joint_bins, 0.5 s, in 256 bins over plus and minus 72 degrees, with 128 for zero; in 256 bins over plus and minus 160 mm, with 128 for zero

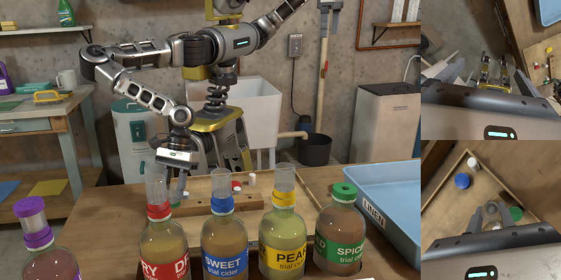R joints 85 116 -120 130 -136 69 112, 187 -516 72, 4 -39 -92, -99 -11 0, 35. L joints 136 33 -105 97 -51 97 -119, 382 128 427, 0 0 -100, 0 -100 0, 110. Torso joints 470. Base. Camera 717 -1050 529, -55 74 -38, 82 57 -5

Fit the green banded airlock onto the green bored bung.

128 133 140 133 137 136 121 46 128 128 128 128 128 128 128 255 128 128 128 128
